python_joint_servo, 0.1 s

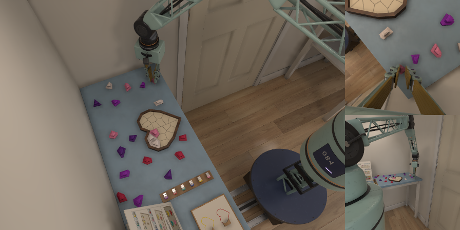R joints 52 63 73 0 43 -98, 616 -755 32, 0 0 -100, 72 -70 0, 19. Torso joints 202. Base. Camera 860 -7 986, -22 -45 -87, -90 43 1
arm.servo_j([0.910, 1.105, 1.280, -0.004, 0.759, -1.704])
arm.gripper.move(0.019)
torso.move(0.202)
base.move(0.000, 0.000, 0.000)

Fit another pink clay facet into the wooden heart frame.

arm.servo_j([0.910, 1.102, 1.281, -0.004, 0.760, -1.704])
arm.gripper.move(0.015)
